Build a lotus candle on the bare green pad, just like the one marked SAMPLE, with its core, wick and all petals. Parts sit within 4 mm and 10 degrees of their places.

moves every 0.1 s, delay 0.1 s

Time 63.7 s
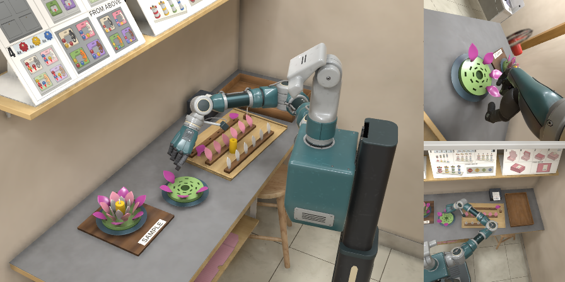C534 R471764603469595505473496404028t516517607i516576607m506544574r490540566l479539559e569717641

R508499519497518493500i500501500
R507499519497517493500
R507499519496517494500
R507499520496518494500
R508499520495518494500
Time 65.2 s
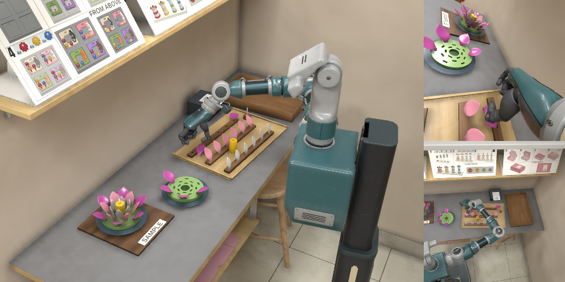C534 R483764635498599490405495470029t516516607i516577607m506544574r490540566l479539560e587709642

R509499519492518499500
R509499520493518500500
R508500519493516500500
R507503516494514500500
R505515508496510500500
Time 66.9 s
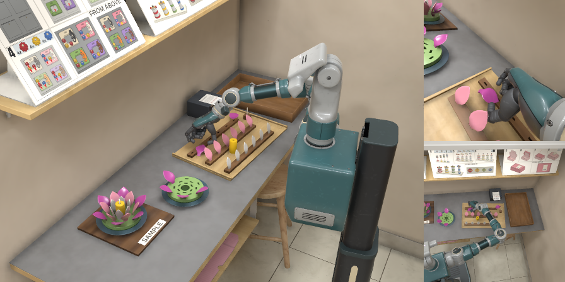C534 R488775647494597475401497512029t516516607i516577607m506544574r490540566l479539559e593707642

R500509496
R501504497
hold
hold
Rt500502499i500497500
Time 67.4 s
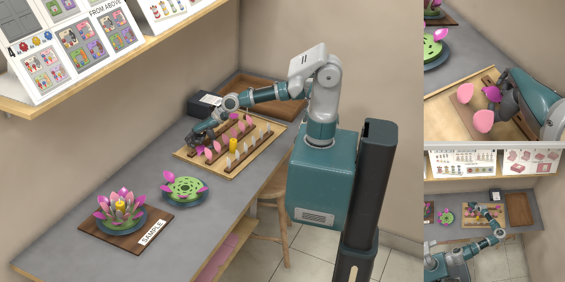C534 R488779646494597475401497512029t516516607i516577607m506544574r490540566l479539560e592709642

Rt500505499i500495500
Rt501505500
Rt501504500i501495500
Rt501503500i501495500
hold
Rt499499500i500499500
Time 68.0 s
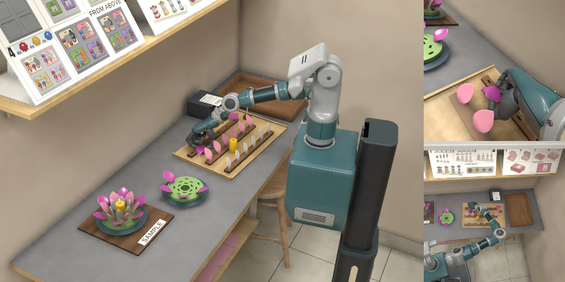C534 R488779646494597475401497512021t517521606i517571607m506544574r490540566l479539559e592709642

Rt499501500i500498499m500500498r500501498l500500498
Rm500500497r500500497
R500497499t500504499i500496499m500500497l501500497
R500494499t501504499m500500497r500500497
R500489499i501495499m500500497r500500497l501501498
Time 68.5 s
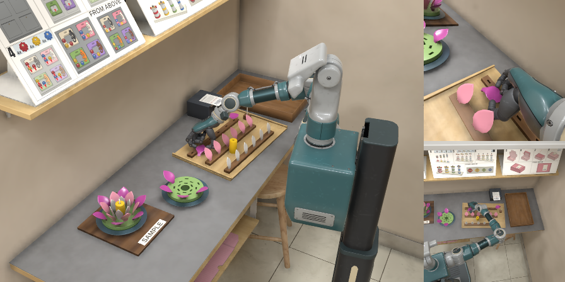C534 R488779646494597475401497512020t516522607i517570607m506544571r490540564l479539557e592709642

R501486498t501504499m500500497l500501498
R501484498t500505499i501493498m500500497r500500497l500500498
R501485498t500506498m500500497l500500498
R500490499
R500496499m500500497r500501498l500501498
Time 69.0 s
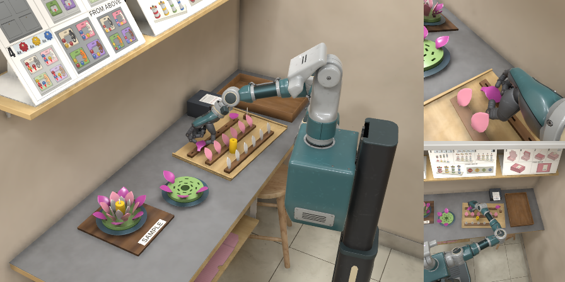C534 R488772646494597475401497512019t517522607i517570608m506544566r490540560l479540554e594707642

hold
hold
Rm500501499r500501498l500501499
R500497497501500500500
R499485493503499500500
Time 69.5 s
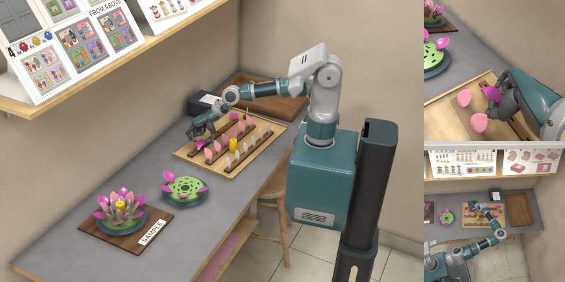C534 R488772646494597475401497512019t517523607i517570608m506544563r490541557l478541552e594707642

R498473486505499501500
R495477475509498501500r500501499l500500499
R492489465513497502500
R489498457516496502500
R489499455517496503500e488503503
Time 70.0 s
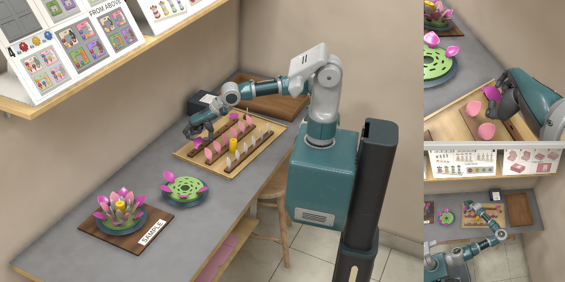C534 R485764636493599490401494508020t517523607i517570608m506545563r490542556l478541551e595705642

R489499454517497503500
R489499454517497504500
R490501454517496504500
R491500457517496504500
R492499466513497503500
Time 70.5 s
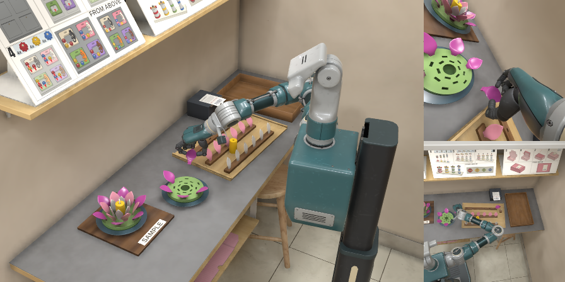C534 R479764614487597520401487499020t517523607i517570608m506545563r490542556l478541551e585710643

R494500475509498503500
R497505486505499502500
R500510494503500500500
R501514498
R501515499
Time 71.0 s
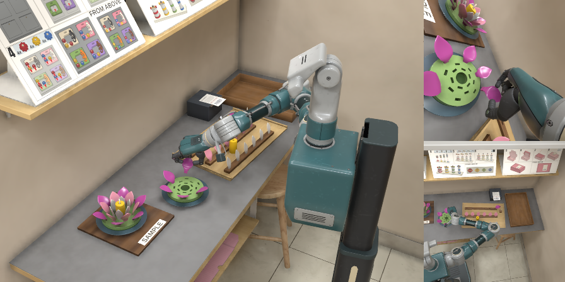C534 R477766606484594531401485495020t517523607i517570608m506545563r490542556l478541551e575716642

R501510499
hold
R500500499
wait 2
R501502499500499501500
R501503499
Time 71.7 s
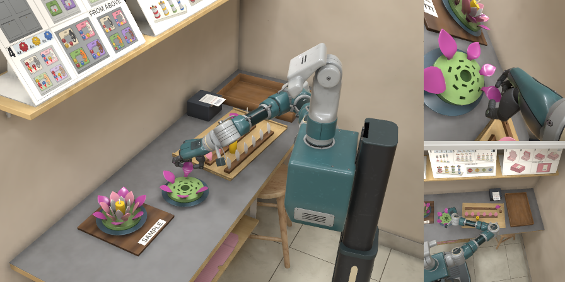C534 R477770606484594531401485495020t517523607i517570608m506545563r490542556l478541551e575718642

R501504499
R500503499
R500502498
R501502497
R502502497501500500500
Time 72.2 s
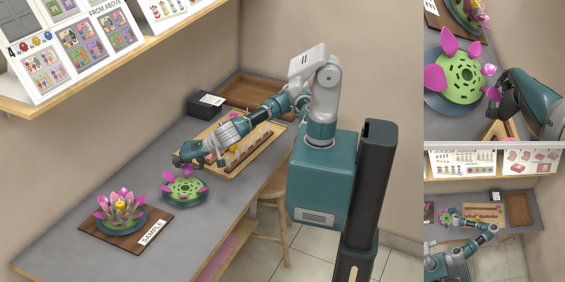C534 R477772606483594531401484494019t517523606i517570608m506545563r490542556l478541551e575718642

R502502496503500499500
R502500496505500498500t500504498r499501500
R502500496506499497500t500505498
R501500497507499493500
R498499497508499490500
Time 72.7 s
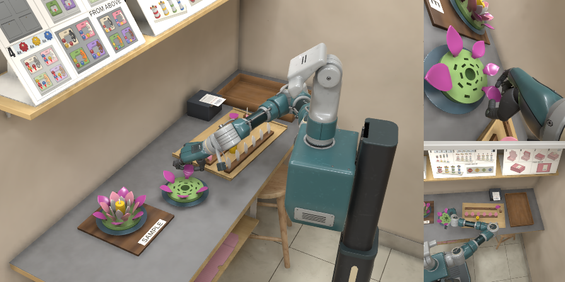C534 R477772605485592536401487493019t517523606i517570608m506545563r490543556l478541551e573720641

R496500496508499487500
R495500496507499486500
R496500497505500491500
R498500498
R500500499
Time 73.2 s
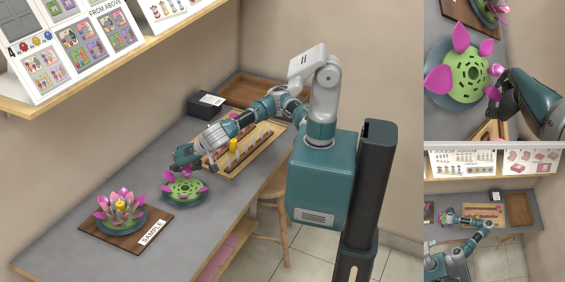C534 R476772604502588547401508491019t517523606i517570608m506545563r489543556l478541551e561721639

R500500500500500500500
hold
R500499499
hold
R500500499
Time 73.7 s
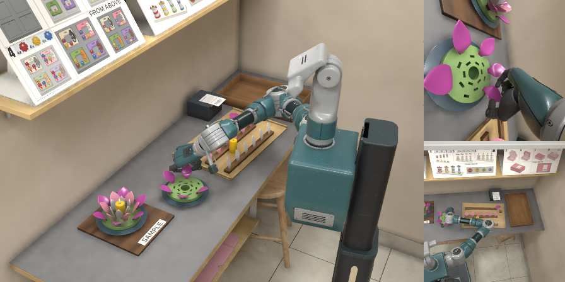C534 R476772605503588547401508491019t517523606i517570608m506545563r489543556l478541551e561722639

R500501498
R500502498
R500503499
Rt500502499i501496498m500500502r500499502l501500501
Rt500498500i500502499m500499507r500499504l501499503
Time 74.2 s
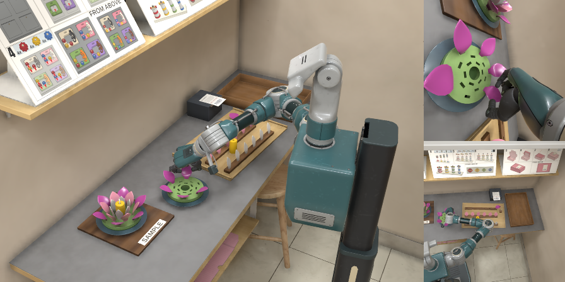C534 R476773604503588547401508491019t517523606i517570608m506545563r489543556l478541551e561722639

Rt498495501i499506499m500499507r501497507l501498507
Rt498494501i499507500m500500506r500498508l500498505
Rt498495500i499505500m500500506
Rt501498500m500500504r500500502l500500502
Rr500500501
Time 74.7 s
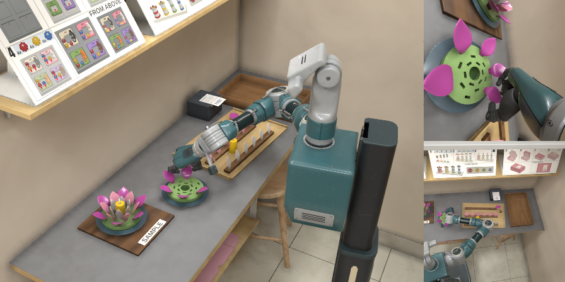C534 R476774604503588547401508491028t515517607i516577608m506544572r490540565l478539557e560722639

R501499499l501500502
R500497502r500500501
R500492505l501500501e504492503
R503478505500501500500e505487504
R507465506500502500500e508484505
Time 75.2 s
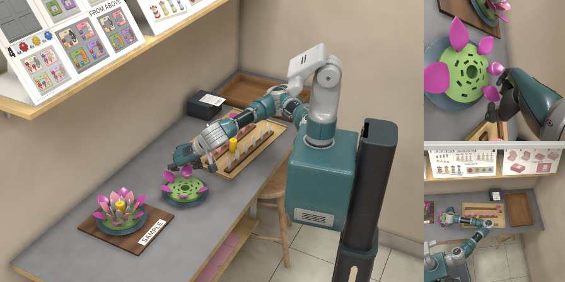C534 R476771606503588547401508491029t516517607i516577608m506544574r490540566l479539559e561721640

R513467517501503501500e519483506
R518479532502504500500e532482508
R522490543502505500500
R523496549502505501500
R524500551502505501500
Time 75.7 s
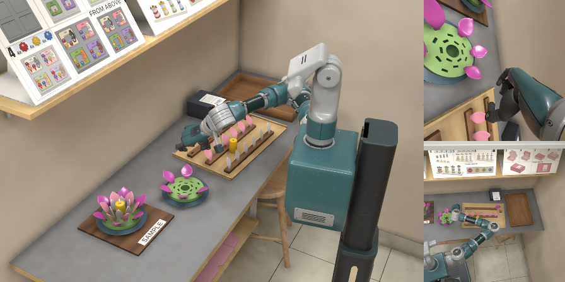C534 R484760621505587548400507498029t516517607i516577608m506544574r490540566l479539559e573712643

R524500552502506501500t500499500i500501500
R524499551502506500500
R523499551502505500500
R523499551502505501500
R524499552503506501500
